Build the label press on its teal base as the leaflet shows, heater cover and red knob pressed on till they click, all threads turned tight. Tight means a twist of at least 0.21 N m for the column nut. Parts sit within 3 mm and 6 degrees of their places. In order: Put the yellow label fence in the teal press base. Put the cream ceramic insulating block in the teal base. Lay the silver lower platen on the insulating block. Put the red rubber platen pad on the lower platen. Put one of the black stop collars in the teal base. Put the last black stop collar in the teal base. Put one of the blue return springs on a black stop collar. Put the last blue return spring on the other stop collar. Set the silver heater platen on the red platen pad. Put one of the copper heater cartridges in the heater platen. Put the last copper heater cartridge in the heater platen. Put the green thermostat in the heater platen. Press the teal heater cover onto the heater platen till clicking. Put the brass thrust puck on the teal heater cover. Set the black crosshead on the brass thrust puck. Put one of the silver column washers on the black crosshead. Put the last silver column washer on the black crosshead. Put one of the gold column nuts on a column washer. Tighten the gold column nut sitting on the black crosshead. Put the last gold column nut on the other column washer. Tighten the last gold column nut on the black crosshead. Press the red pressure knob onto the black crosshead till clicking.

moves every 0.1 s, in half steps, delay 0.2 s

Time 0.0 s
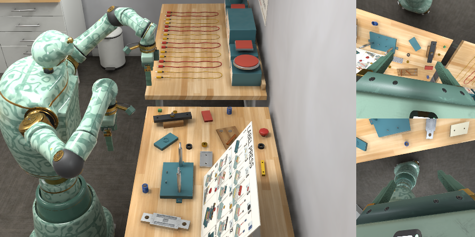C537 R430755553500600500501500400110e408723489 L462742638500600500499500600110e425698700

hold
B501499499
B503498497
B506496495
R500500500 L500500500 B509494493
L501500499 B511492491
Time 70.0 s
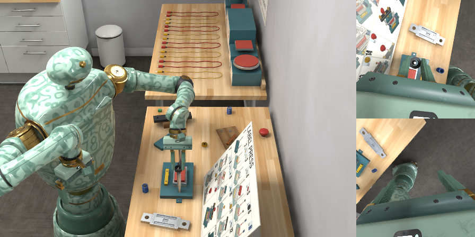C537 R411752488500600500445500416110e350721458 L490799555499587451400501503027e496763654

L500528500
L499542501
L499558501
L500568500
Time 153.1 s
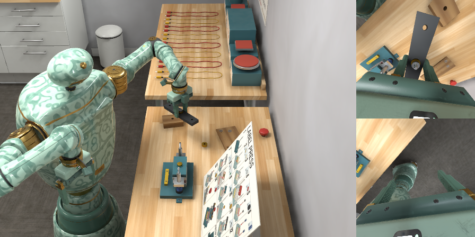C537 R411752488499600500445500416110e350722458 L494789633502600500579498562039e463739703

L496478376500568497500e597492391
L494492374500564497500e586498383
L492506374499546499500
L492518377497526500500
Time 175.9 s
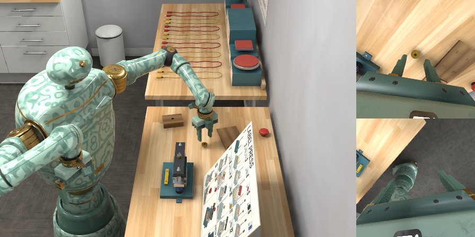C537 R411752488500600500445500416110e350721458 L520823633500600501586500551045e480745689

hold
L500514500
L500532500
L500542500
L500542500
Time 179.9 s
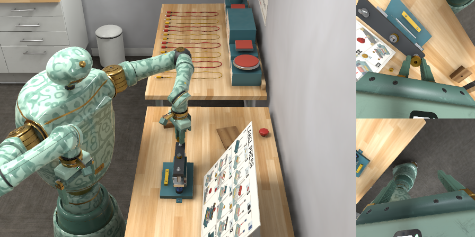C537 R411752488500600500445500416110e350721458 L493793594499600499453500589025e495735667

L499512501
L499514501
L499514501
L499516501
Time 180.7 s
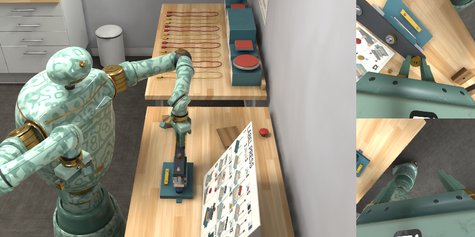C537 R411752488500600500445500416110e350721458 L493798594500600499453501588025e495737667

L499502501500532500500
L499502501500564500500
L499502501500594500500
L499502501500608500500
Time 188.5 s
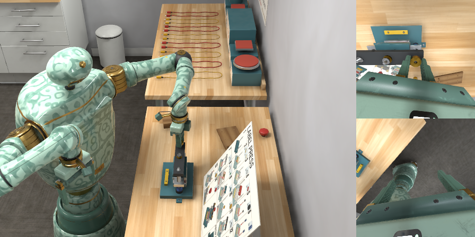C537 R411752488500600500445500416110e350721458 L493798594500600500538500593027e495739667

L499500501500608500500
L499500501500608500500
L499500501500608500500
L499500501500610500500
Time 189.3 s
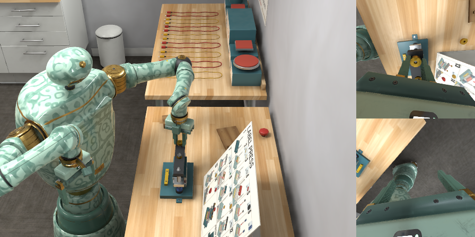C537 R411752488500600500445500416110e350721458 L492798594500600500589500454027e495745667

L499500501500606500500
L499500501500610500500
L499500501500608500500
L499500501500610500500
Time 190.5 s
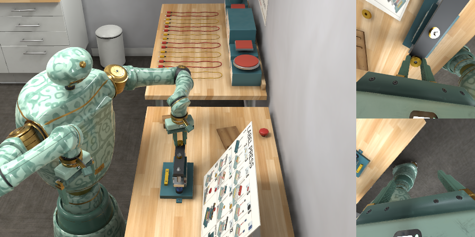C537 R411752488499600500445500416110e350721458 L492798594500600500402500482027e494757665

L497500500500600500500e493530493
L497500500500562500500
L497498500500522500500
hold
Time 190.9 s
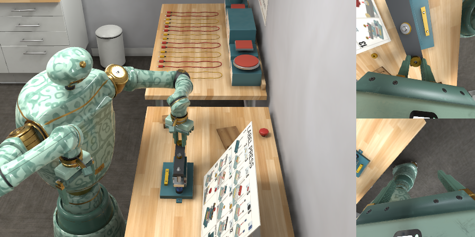C537 R411752488499600500445500416110e350721458 L492798594500600500419500559027e493763664

hold
L497498500499486501511
L497498500499466501500
L499500501500434500500
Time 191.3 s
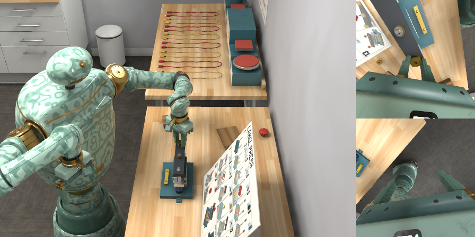C537 R411752488499600500445500416110e350721458 L492798594500600500425500567027e493764664

L499500501500406500500
L500498500499394499500
L500498500499394499500
L500498500500394500500
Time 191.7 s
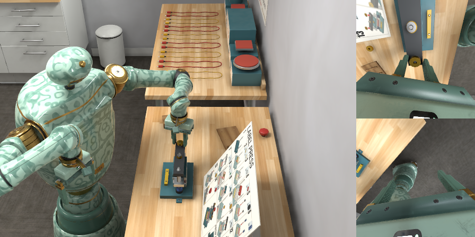C537 R411752488500600500445500416110e350721458 L492799594500600500403500525038e493760665

L500498500499392501500
L500500500500390500500
L499500501500392500500
L499498501499392499500
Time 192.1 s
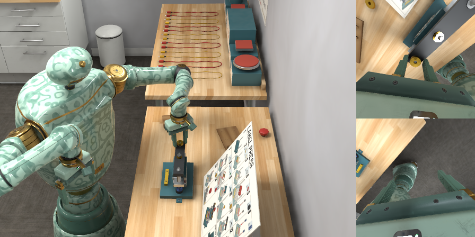C537 R411752488499600500445500416110e350721458 L492798594500600500416500446038e494755666

L500498500499392499500
L500500500500392500500
L500500500499390501500
L500498500499392501500
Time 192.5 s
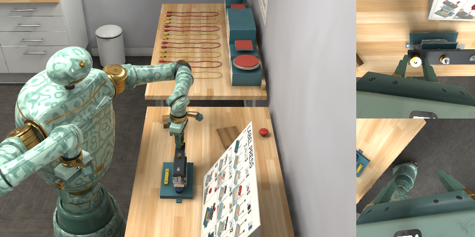C537 R411752488500600500445500416110e350721458 L492798594501600500482500402038e495750667

L499498501500392500500
L499500501500392500500
L500500500500392500500
L500498500500392500500
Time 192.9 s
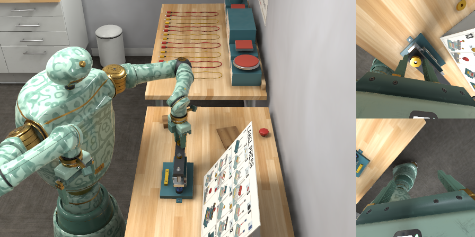C537 R411752488499600500445500416110e350721458 L492798594501600500561500421038e495747667

L499498501500390500500
L499498501500392500500
L499498501500390500500
L500500500497392500500
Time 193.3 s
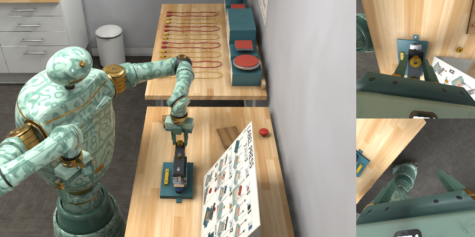C537 R411752488499600500445500416110e350721458 L492798594501600501600499491038e495743667

L500500500497392500500
L499498501500392500500
L499498501500390500500
L497500500499392501500
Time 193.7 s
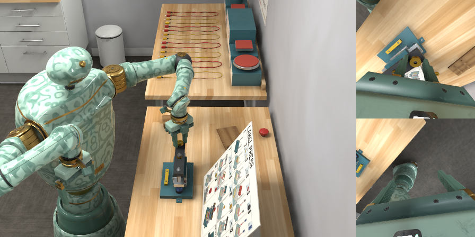C537 R411752488499600500445500416110e350721458 L493798594501600500574499567038e495740667

L499500501499392501500
L500498500500392500500
L500498500500400500500
L499500499500438500500
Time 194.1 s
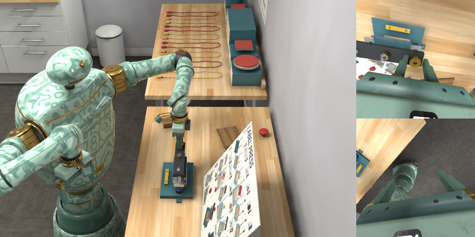C537 R411752488499600500445500416110e350721458 L492798594500600500499500600038e495737667

L499500501
hold
hold
L500498500499514499462
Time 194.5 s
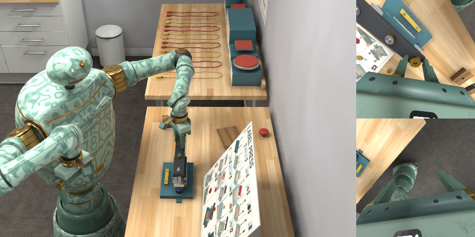C537 R411752488500600500445500416110e350721458 L492798594500600500453500588038e495735667

L500498500499532499500
L499500501500564500500
L499500501500594500500
L499500501500608500500
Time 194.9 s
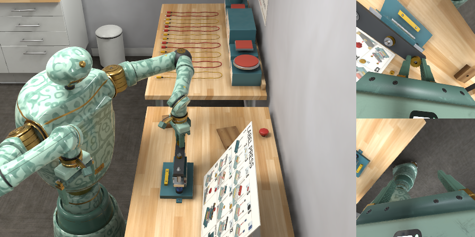C537 R411752487499600500445500416110e350721458 L492798594500600500463500593025e495736667

L499500501500608500500
L499500501500608500500
L499500501500608500500
L499500501500608500500
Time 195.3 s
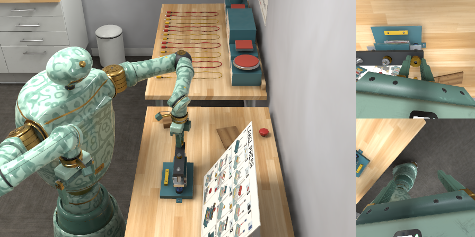C537 R411752488500600500445500416110e350721458 L492798594500600500538500593025e495739667

L499500501499608499500
L499500501499610499500
L499500501500608500500
L499498501500608500500
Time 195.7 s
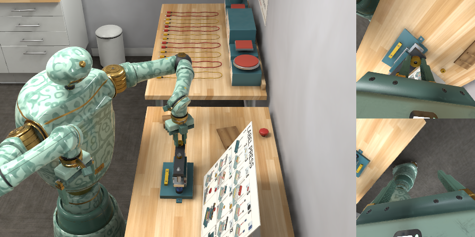C537 R411752488500600500445500416110e350721458 L492798594500600500594500535025e495742667

L499498501500610500500
L499498501500608500500
L499500501499608499500
L499498501499608499500
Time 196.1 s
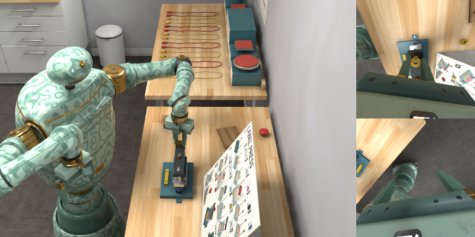C537 R411752488499600500445500416110e350721458 L492798594499600500589501454025e495745667

L497498500499608499500
L497498500499608499500
L497498500499610499500
L497498500499608499500
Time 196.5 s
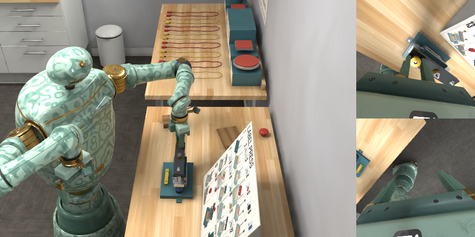C537 R411752488499600500445500416110e350721458 L492798594499600500526500404025e495748667

L497498500500608500500
L497498500500608500500e498526496
L497498500500608500500
L497498500500610500500
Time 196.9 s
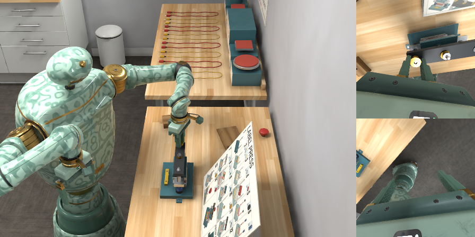C537 R411752488499600500445500416110e350721458 L492799594500600501447500415025e495752666

L499498501500610500500
L499498501500608500500
L499498501500610500500
L499498501500610500500
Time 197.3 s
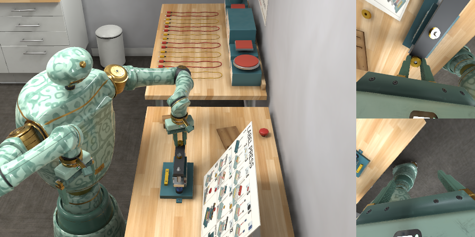C537 R411752488500600500445500416110e350721458 L492799594500600500402500482025e494757665

L499498501500600500500
L499498501500562500500
hold
hold
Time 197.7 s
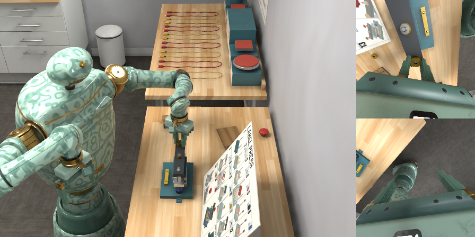C537 R411752488499600500445500416110e350721458 L492799594500600500419500559025e493762664

L499498501500500500500
hold
L499498501500498500513
L499498501499486501500
L499498501499468501500
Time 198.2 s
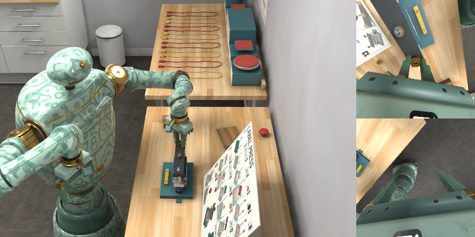C537 R411752488499600500445500416110e350721458 L492799594500600500425500566025e493763664

L499500501500436500500
L499500499500408500500e503486503
L499498499499394499500
L499498501499390499500
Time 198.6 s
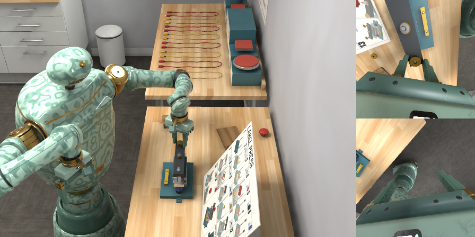C537 R411752488499600500445500416110e350721458 L492799594500600500410500544038e493761665

L499500501500390500500
L500500500499392501500
L500498500500392500500
L500498500500390500500
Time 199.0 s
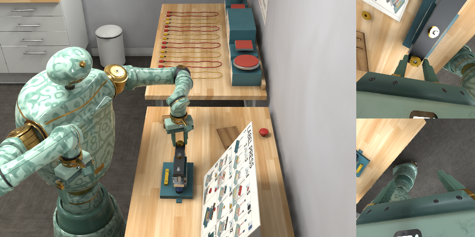C537 R411752488500600500445500416110e350721458 L492799594500600500407500464038e494756666

L500498500500392500500
L500500500500394500500
L500500500499392499500
L499498501499392499500
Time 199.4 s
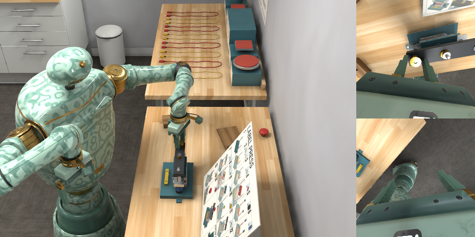C537 R411752488499600500445500416110e350721458 L492798594500600500463500407038e495752666

L499498501500392500500
L500500500499392501500
L500500500499390501500
L499498501500392500500
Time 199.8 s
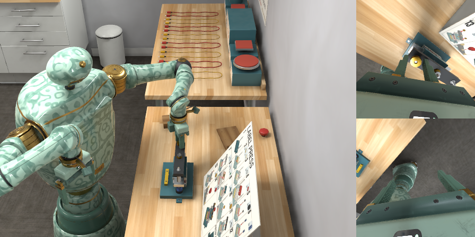C537 R411752488500600500445500416110e350721458 L492798594501600500543500410038e495748667

L499498501500392500500
L499498501500392500500
L501498501500392500500
L500500500500392500500
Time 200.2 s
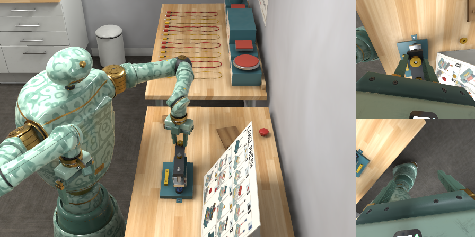C537 R411752488500600500445500416110e350721458 L492799594501600500596499471038e495744667

L499500501499390501500
L499498501499390501500
L499498501500392500500
L499500499500392500500
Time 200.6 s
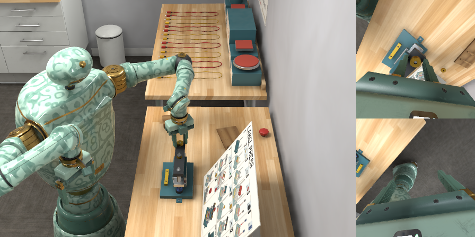C537 R411752488499600500445500416110e350721458 L492799594500600501586499551038e495741667

L499500499500392500500
L499498501499398499500
L499498501499436499500
L499500501500480500500
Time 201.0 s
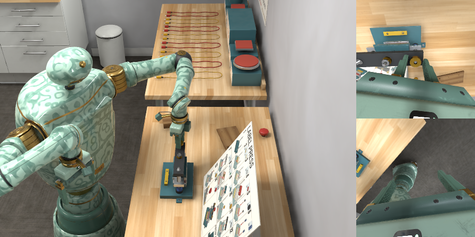C537 R411752488499600500445500416110e350721458 L492799594500600501521499598038e495738667

hold
L500498500
L500498500500504500462
L500498500500514500500
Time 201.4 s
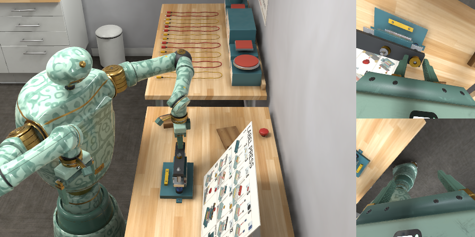C537 R411752488500600500445500416110e350721458 L492799594500600500492500600038e495737667

L500500500500530500500
L499500501500564500500
L499500501500594500500
L499500501500606500500
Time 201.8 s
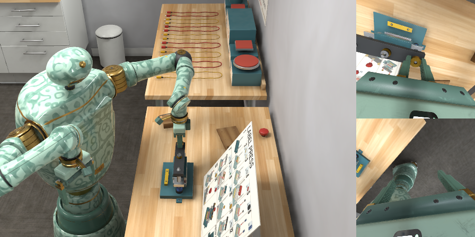C537 R411752488500600500445500416110e350721458 L492798594500600500504500600025e495738667

L499500501500610500500
L499500501500610500500
L500500500500608500500
L500500500499608501500
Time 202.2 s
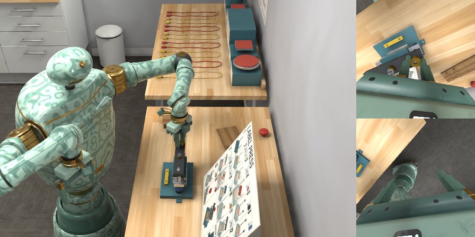C537 R411752488500600500445500416110e350721458 L492798594500600500572500569025e495741667

L500500500499610501500
L500500500500608500500
L499500501500608500500
L497500500500608500500
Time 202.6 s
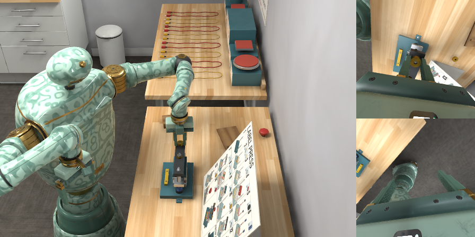C537 R411752488500600500445500416110e350721458 L492799594500600500600500493025e495744667

L497500500500608500500
L497500500500608500500
L497500500500608500500
L497500500500610500500
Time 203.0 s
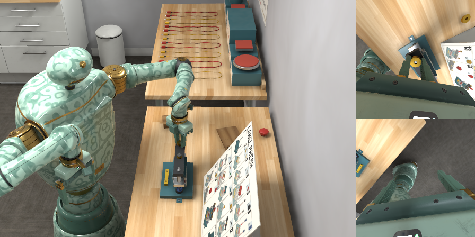C537 R411752488499600500445500416110e350721458 L492799594500600500563500422025e495747667

L497500500500608500500
L497500500500608500500
L497500500500610500500
L497500500500608500500
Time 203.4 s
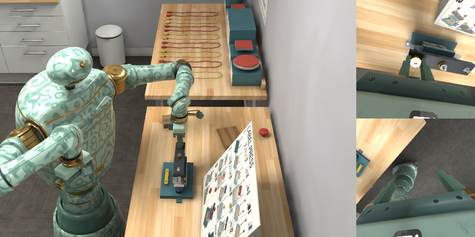C537 R411752488499600500445500416110e350721458 L492799594500600500485500401025e495750666

L496500502500610500500
L496498502500610500500
L497498503500610500500e494528497
L497498503500608500500
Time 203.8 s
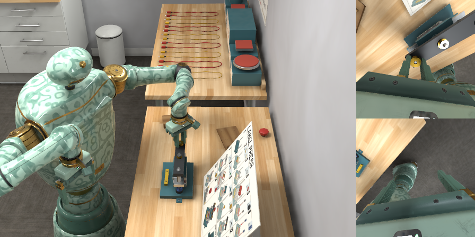C537 R411752488499600500445500416110e350721458 L492799594500600500417500444025e494754666

L497498503500608500500
L499498501500610500500
L499498501500600500500
L499498501500562500500
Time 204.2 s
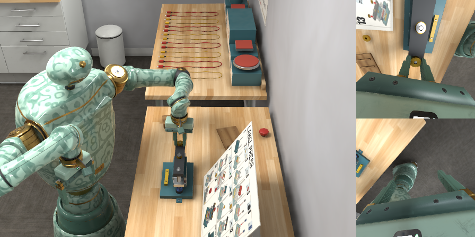C537 R411752487499600500445500416110e350721458 L492799594500600500403500524025e493760665

hold
L497498503500504500500
hold
hold
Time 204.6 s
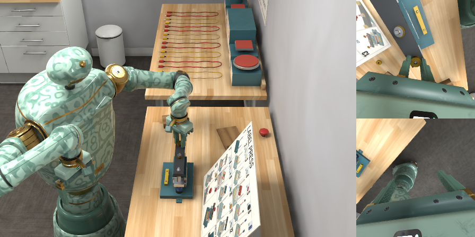C537 R411752488499600500445500416110e350721458 L492799594500600500425500566025e493763664

L497498503500486500513
L497498503500468500500
L499498501500434500500
L500500500499406499500
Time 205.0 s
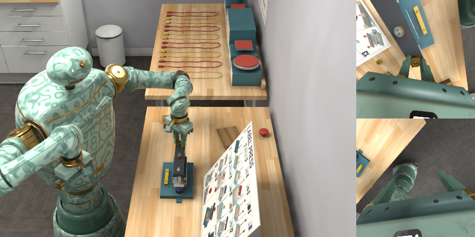C537 R411752488499600500445500416110e350721458 L492799594500600500423500564030e493763664

L500500500497394500500
L500498500499392501500
L500498500500390500500
L500498500500392500500
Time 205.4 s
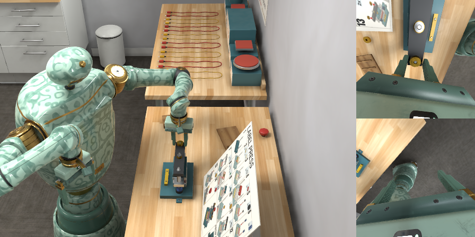C537 R411752488499600500445500416110e350721458 L492799594500600499400500507038e493758666

L500498500499394499500
L500500500499390499500
L499500501500392500500
L499498501499392501500
